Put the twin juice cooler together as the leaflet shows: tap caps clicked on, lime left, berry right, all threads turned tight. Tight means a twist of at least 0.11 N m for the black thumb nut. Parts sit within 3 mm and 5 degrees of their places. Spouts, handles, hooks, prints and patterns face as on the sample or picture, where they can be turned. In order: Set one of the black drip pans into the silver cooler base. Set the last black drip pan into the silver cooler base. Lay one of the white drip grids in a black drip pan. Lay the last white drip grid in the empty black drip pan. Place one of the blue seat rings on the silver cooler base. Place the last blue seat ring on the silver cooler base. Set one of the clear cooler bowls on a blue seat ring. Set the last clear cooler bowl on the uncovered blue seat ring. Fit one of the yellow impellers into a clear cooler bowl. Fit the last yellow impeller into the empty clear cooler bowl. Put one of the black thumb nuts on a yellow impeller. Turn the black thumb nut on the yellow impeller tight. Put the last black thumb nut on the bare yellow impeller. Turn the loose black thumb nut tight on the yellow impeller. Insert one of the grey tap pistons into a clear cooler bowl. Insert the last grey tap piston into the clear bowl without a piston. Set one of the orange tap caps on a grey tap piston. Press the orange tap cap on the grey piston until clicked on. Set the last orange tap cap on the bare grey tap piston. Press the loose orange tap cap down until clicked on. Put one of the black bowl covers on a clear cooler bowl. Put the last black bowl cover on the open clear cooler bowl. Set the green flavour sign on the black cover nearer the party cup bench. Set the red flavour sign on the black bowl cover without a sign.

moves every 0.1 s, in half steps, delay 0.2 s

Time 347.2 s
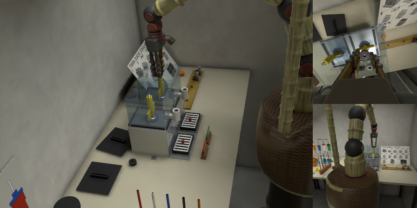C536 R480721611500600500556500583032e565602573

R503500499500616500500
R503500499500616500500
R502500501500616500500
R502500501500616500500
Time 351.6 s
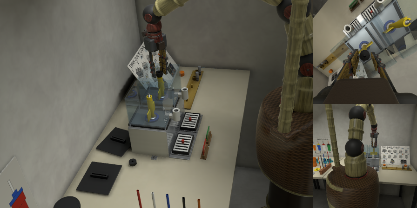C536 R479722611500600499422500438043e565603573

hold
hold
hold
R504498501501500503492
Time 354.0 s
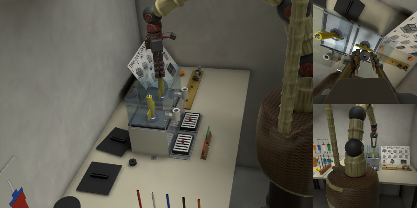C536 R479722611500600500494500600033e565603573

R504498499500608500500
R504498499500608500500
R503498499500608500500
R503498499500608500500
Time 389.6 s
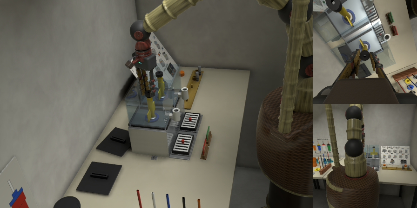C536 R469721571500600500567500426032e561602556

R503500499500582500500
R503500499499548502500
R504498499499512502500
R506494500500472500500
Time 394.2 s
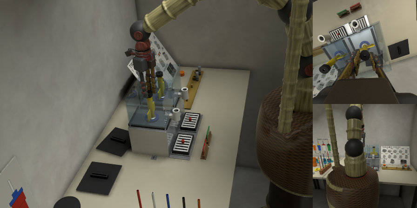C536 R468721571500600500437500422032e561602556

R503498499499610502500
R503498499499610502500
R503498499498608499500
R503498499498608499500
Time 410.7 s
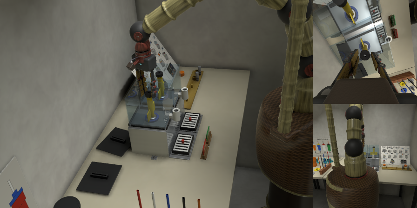C536 R468722570500600500587500451043e560602556

R504496499499390502500
R504496501502390501500
R502496501502390501500
R503496499500392500500
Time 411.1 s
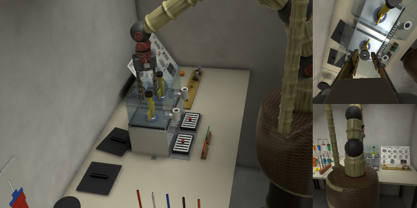C536 R468722570500600500595500531043e561602556

R503496499500392500500
R504496501500390500500
R504496499500390500500
R504496499500394500485
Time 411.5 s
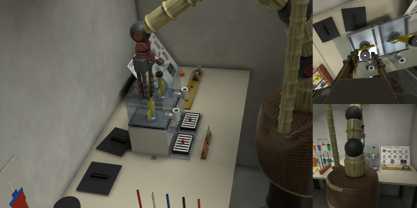C536 R468722570500600500541500591043e561602556

R503496499499406502500
R503496499499422502500
R504496499500454500500
hold
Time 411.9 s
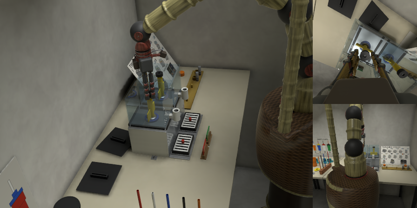C536 R468722570499600500468500595043e561602556

hold
hold
hold
R503496499500500500493
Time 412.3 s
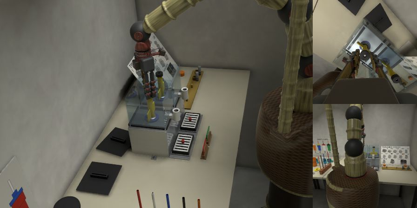C536 R468722571500600500456500590033e561602556

R503496499500500500504
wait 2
R503496499500532500500
R504496499500566500500
R504496499500590500500
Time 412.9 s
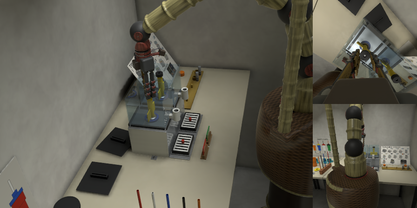C536 R468722571500600500456500590033e560602556

R504496499500604500500
R504496499500608500500
R505496497500610500500
R503496497500612500500
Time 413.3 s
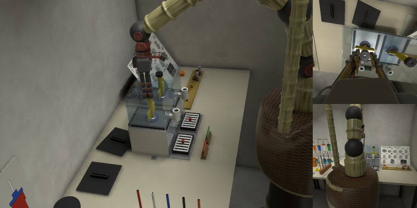C536 R468722571500600500507500600033e560602556

R501496498499612502500
R499496502500612500500
R501496503500614500490
R503496499499612502500
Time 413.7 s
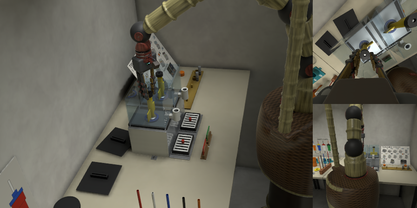C536 R469722570500600500577500563033e560602556

R502496501499610502500
R503496503500612500504
R506496502500614500490
R503496499500612500500
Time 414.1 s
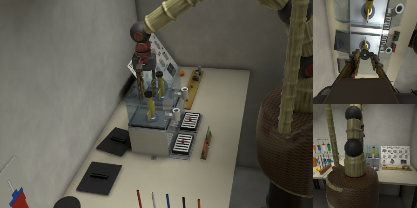C536 R468722570499600500597501476035e560602556

R506496502500608500500
R508496500500598500500
R506496500500582500490
R503496499501548498500
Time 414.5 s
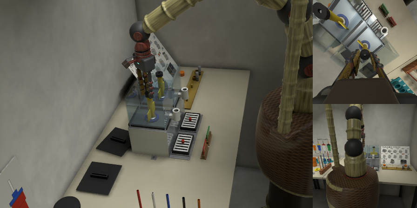C536 R468722570500600500548500412034e561602556

hold
hold
R506496500500500500504
hold
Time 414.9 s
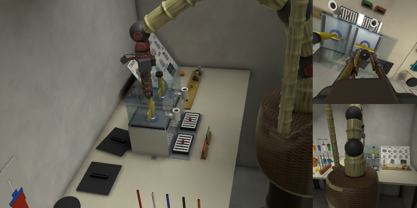C536 R468722570500600500512500401032e561602556

hold
R506496500500500500510
hold
R504496499
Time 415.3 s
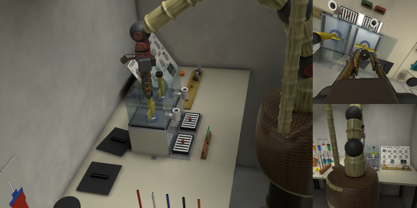C536 R468722570500600500511500401033e561602556

hold
hold
hold
hold
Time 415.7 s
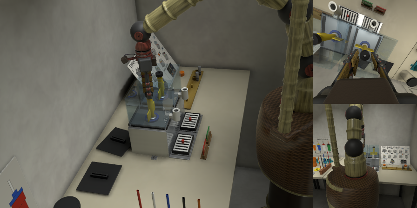C536 R468722570500600500511500401042e561602556

hold
R504496499502468501500
R504496499502434501500
R503496499500410500500
R503496499500398500500
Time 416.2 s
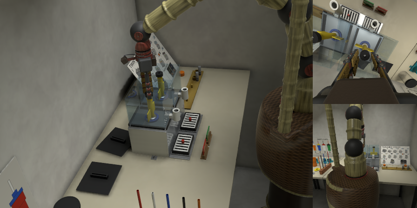C536 R468722570500600500521500402042e561602556

R504496499500392500500
R504496499500390500500
R504496499500390500500
R504496501500390500500
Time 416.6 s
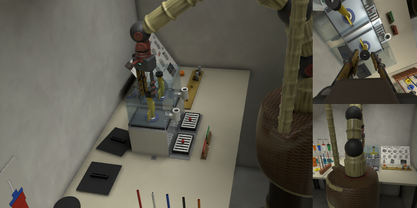C536 R468722570500600500581500442042e561602556

R504496501500390500500
R502496501500392500500
R503496499499392502500
R504496499499390502500
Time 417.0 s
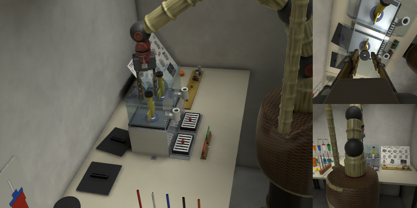C536 R468722570500600500598500522042e560602556

R504496499500390500500
R503496499502390501500
R503496499502390501500
R504496499500394500486
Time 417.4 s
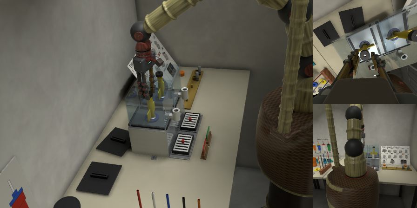C536 R468722570500600500550500587042e561602556

R504496501500406500500
R502496501500422500500
R503496499500454500500
hold
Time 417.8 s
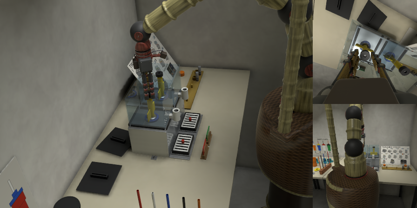C536 R468722570500600500474500597042e561602556

hold
hold
R505498497500500500493
hold
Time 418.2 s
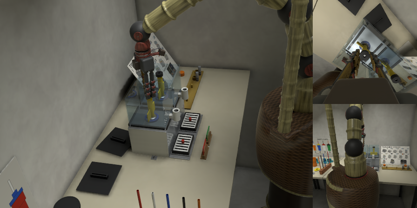C536 R468722571500600500455500589033e560602556

hold
R505498497500532500500
R505498497500566500500
R505498497500592500500
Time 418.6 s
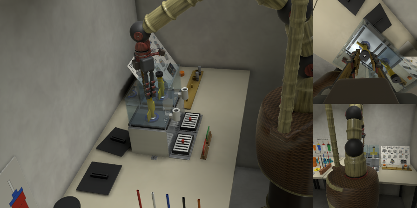C536 R468722571500600500455500589032e560602556

R501498496497606501500
R499496497497612501500
R502496501498616499500
R505496497500616500500
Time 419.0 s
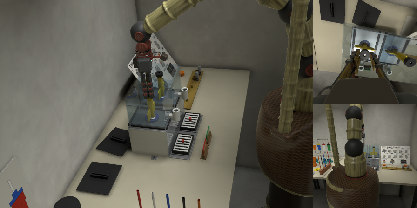C536 R469722570500600501514500599034e561602556

R501496498501614503500
R499496502499614502500
R501496503497616501490
R503496497500614500500
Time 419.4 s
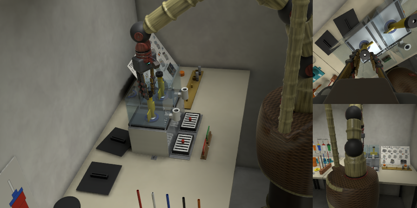C536 R469722570500600500576500564033e560602556

R502496501502612501500
R503496503500614500504
R506496502499614502490
R503496499500612500500
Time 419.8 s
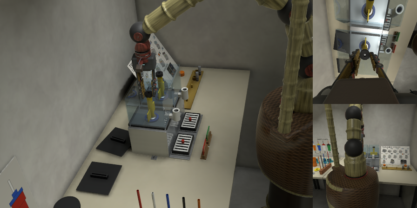C536 R468722570500600501597500477034e560602556

R504496501500610500500
R508496502500598500500
R506496500500580500490
R503496499500548500500
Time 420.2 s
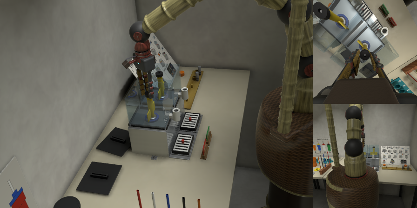C536 R468722570500600500548500412035e561602556

hold
hold
R506496500501502498504
hold
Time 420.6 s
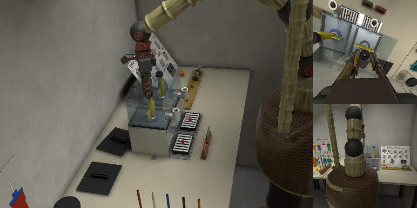C536 R468722570499600500512500401032e561602556

hold
R506496500500500500510
hold
hold
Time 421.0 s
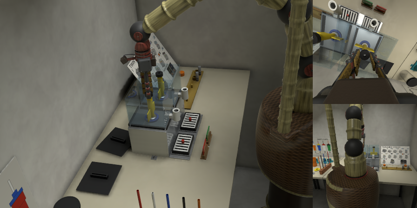C536 R468722570499600500512500401032e561602556

hold
hold
hold
R504496499
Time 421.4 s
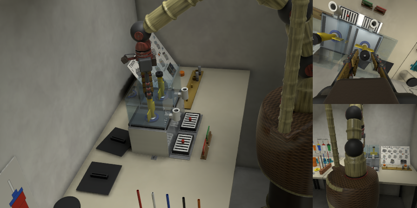C536 R468722570500600500511500401042e561602556

hold
hold
R504496499500468500500
R504496499500432500500
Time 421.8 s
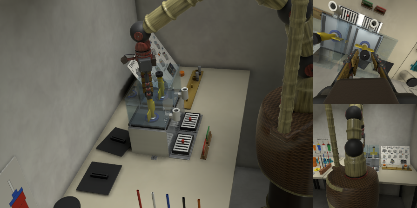C536 R468722570500600500512500401042e561602556

R503496499502410501500
R503496499502398501500
R504496499500392500500
R504496501500390500500
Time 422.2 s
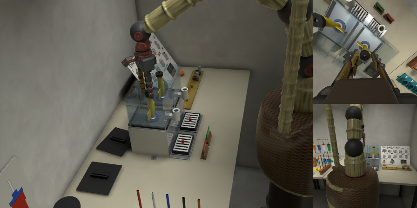C536 R468722570500600500552500415042e560602556

R504496501500390500500
R504496499500390500500
R504496499500392500500
R503496499500392500500
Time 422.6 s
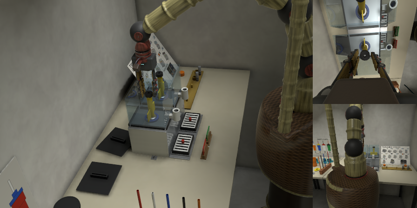C536 R468722570500600500598500481042e560602556

R503496499500390500500
R502496501500390500500
R504496501500390500500
R504496499499390502500
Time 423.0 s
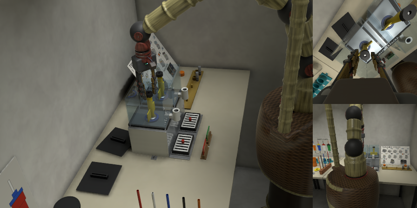C536 R468722570500600500580500559042e560602556

R504498499499392502500
R504496499500394500486
R503496499500404500500
R501496498502422501500
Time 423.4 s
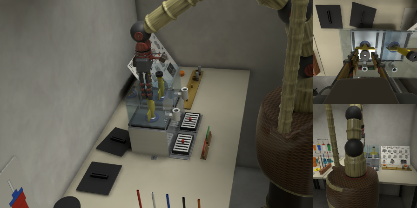C536 R468722570499600500510500599042e561602556

R502496501502454501500
R504496499
hold
hold
